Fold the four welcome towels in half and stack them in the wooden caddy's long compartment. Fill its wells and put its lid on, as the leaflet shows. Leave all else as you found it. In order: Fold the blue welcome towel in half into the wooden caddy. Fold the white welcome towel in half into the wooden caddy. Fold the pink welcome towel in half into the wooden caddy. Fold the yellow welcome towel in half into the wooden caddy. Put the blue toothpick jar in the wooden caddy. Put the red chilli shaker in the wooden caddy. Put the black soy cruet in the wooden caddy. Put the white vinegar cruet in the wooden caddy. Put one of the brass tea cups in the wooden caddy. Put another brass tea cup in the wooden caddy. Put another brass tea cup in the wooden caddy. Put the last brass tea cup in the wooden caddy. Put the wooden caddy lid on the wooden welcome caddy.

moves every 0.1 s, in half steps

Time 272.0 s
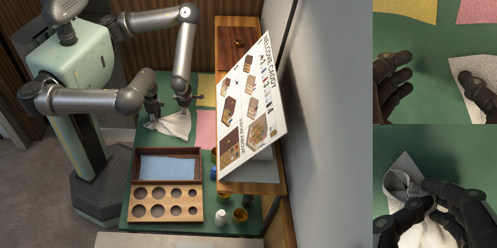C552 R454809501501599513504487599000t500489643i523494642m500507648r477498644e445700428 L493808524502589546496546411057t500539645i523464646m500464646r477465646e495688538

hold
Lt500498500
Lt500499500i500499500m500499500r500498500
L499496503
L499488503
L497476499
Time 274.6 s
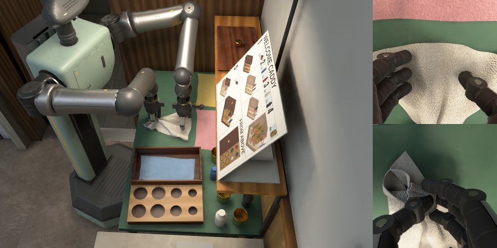C552 R454809502501599514504486599000t500489643i523494642m500507648r477498644e445700427 L492811496501600504488504401058t500539644i523464646m500464646r477463646e498697553

L498514501e504528505
L498506501e502516506
Le501506502
Lt500500501m500499501
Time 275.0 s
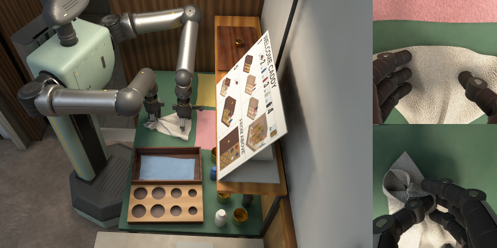C552 R454809502501599514504486599000t500489643i523494642m500507648r477498644e445701427 L492813497501600504488504401057t500539644i523464646m500464646r477463646e498700554

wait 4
L498502501
hold
hold
hold
L498504501
hold
hold
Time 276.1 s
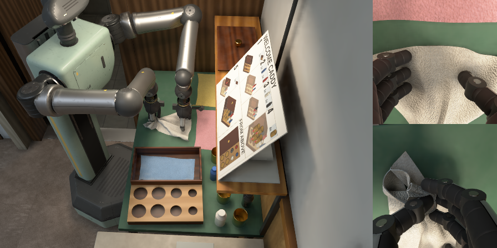C552 R454809502501599514504486599000t500489643i523494642m500507648r477498644e445701427 L492813496501600503488503401058t500538645i523464646m500462647r477463646e498700555

L498502501
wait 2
L497494499t500501501
L497492497
L497492493500500500500
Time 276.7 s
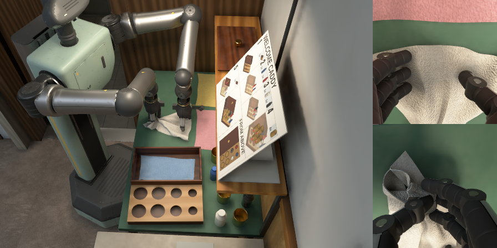C552 R454809502501599514504486599000t500489643i523494642m500507648r477498644e445701427 L492812496500600504488504401059t500539646i523464646m500462647r477463646e498700554

L496496491497500499500t500499499
L497502493t500499499
L497506499498500501500
hold
